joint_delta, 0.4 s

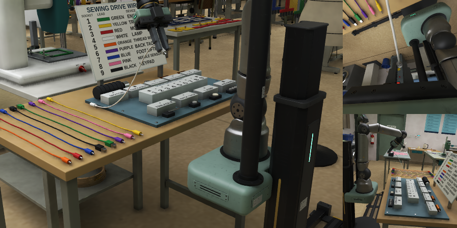R joints 4 -7 27 103 26 111 41, 236 195 284, -57 16 -81, -27 -96 0, 12. Torso joints 341. Base. Camera -643 1134 539, 63 -70 -34, -74 -67 1

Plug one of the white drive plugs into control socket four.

R526448456437414506474488
